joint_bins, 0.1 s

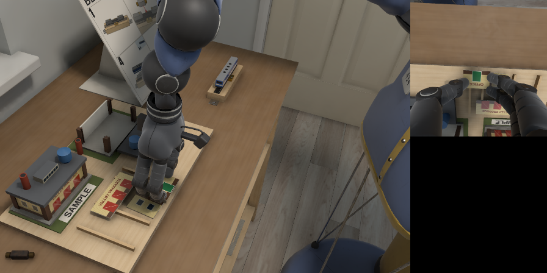R joints 117 8 -109 109 -68 18 119, 644 123 48, 4 -2 -100, 33 95 0, 36, tips 0 -32 177, 15 27 178, -15 27 178. Torso joints 500. Camera 562 670 667, 0 -74 -67, -100 -6 6

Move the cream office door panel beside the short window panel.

128 128 128 128 128 128 128 36 128 128 128 128 129 128 128 128 128 128
